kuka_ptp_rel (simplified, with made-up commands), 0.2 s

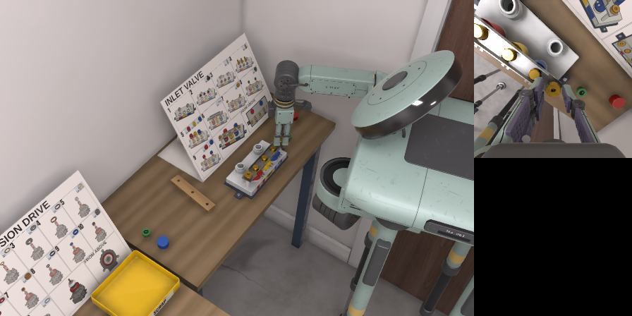R joints 116 110 -76 125 -66 90 167, 471 -275 862, 0 0 -100, 42 -91 0, 31. Torso joints 550. Base. Camera 175 967 2178, 22 -63 -75, -94 -35 2

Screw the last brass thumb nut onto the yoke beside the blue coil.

PTP_REL {A1 -0.51, A2 -1.88, A3 0.89, A4 -0.01, A5 -0.97, A6 1.79, A7 -11.62}
